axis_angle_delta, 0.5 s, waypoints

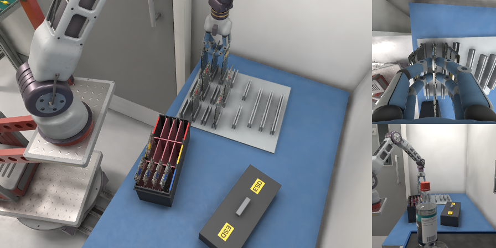R 753 366 155, 0 0 -100, 97 -23 0, 3, tips 18 -9 147, 18 10 147, -18 10 147, -18 -9 147. Base. Camera 763 -469 916, -8 54 -84, 99 14 0

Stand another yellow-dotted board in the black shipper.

position: 0.0 0.0 6.8; gripper: 0.0; thumb: 0.0 1.2 -0.7; index: 0.0 -2.0 -1.0; middle: 0.0 -2.1 -1.1; ring: 0.0 2.1 -1.0
